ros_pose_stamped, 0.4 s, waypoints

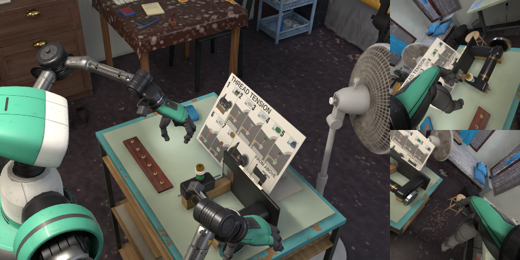R 407 -436 350, 0 0 -100, 100 0 0, 96, tips 15 -12 123, 21 106 124, 4 106 125, -13 107 122, -28 104 102. L 494 62 266, 0 -1 -100, -85 52 0, 44, tips 15 -17 124, 24 -76 126, 6 -76 125, -10 -40 66, -21 -39 60. Base. Camera -6 -906 1222, 38 66 -65, 87 -50 0
right_pose: {position: {x: 0.4069, y: -0.4360, z: 0.3498}, orientation: {x: -0.707, y: -0.707, z: 0.000, w: 0.000}}
right_gripper: {position: 0.0960}
right_thumb: {thumb_x: 0.0149, thumb_y: -0.0120, thumb_z: 0.1231}
right_index: {index_x: 0.0211, index_y: 0.1056, index_z: 0.1242}
right_middle: {middle_x: 0.0039, middle_y: 0.1063, middle_z: 0.1253}
right_ring: {ring_x: -0.0125, ring_y: 0.1067, ring_z: 0.1216}
right_little: {little_x: -0.0281, little_y: 0.1043, little_z: 0.1022}
left_pose: {position: {x: 0.4939, y: 0.0615, z: 0.2661}, orientation: {x: 0.489, y: -0.872, z: 0.004, w: 0.003}}
left_gripper: {position: 0.0440}
left_thumb: {thumb_x: 0.0147, thumb_y: -0.0171, thumb_z: 0.1242}
left_index: {index_x: 0.0239, index_y: -0.0761, index_z: 0.1257}
left_middle: {middle_x: 0.0059, middle_y: -0.0761, middle_z: 0.1250}
left_ring: {ring_x: -0.0099, ring_y: -0.0401, ring_z: 0.0662}
left_little: {little_x: -0.0215, little_y: -0.0387, little_z: 0.0596}
base: {forward: 0.0000, left: 0.0000, turn_left: 0.000}

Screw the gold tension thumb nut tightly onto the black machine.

right_pose: {position: {x: 0.4069, y: -0.4361, z: 0.3499}, orientation: {x: -0.707, y: -0.707, z: 0.000, w: 0.000}}
left_pose: {position: {x: 0.4911, y: 0.0655, z: 0.2676}, orientation: {x: 0.540, y: -0.842, z: 0.002, w: -0.001}}
left_gripper: {position: 0.0442}
left_thumb: {thumb_x: 0.0146, thumb_y: -0.0168, thumb_z: 0.1242}
left_index: {index_x: 0.0238, index_y: -0.0756, index_z: 0.1257}
left_middle: {middle_x: 0.0059, middle_y: -0.0759, middle_z: 0.1249}
left_ring: {ring_x: -0.0100, ring_y: -0.0400, ring_z: 0.0662}
left_little: {little_x: -0.0210, little_y: -0.0392, little_z: 0.0592}
base: {forward: 0.0001, left: 0.0001, turn_left: 0.000}
